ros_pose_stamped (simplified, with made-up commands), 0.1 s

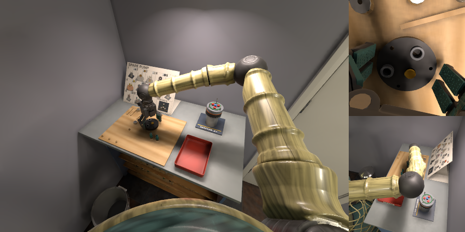R 744 -7 909, -1 -1 -100, 39 -92 0, 105. Base. Head -13 43. Camera 131 -19 1522, 71 -16 -68, -23 -97 0
pose: {position: {x: 0.7437, y: -0.0065, z: 0.9093}, orientation: {x: 0.980, y: 0.198, z: -0.004, w: 0.002}}
gripper: {position: 0.1048}
base: {forward: 0.0000, left: 0.0000, turn_left: 0.000}
head: {pan: -0.227, tilt: 0.748}

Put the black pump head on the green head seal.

pose: {position: {x: 0.7439, y: -0.0065, z: 0.9053}, orientation: {x: 0.981, y: 0.194, z: -0.003, w: 0.002}}
gripper: {position: 0.0858}
